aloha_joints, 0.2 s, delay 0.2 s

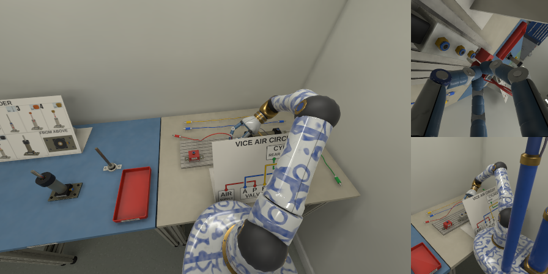R joints 41 53 23 81 21 85 -134, 488 -60 117, -24 76 -61, -13 60 79, 1, tips 0 -4 143, 11 3 145, -10 3 145. Torso joints 574. Base. Head -8 50. Camera 17 140 734, 64 -9 -77, -14 -99 0
[0.720, 0.923, 0.393, 1.421, 0.358, 1.481, -2.344, 0.01, 0.000, -0.004, 0.143, 0.011, 0.003, 0.145, -0.010, 0.003, 0.145, 0.574, 0.000, 0.000, 0.000, -0.140, 0.871]

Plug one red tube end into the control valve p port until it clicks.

[0.715, 0.921, 0.390, 1.429, 0.350, 1.468, -2.346, 0.00, 0.000, 0.002, 0.139, -0.008, -0.005, 0.133, 0.009, -0.005, 0.133, 0.574, 0.000, 0.000, 0.000, -0.140, 0.870]
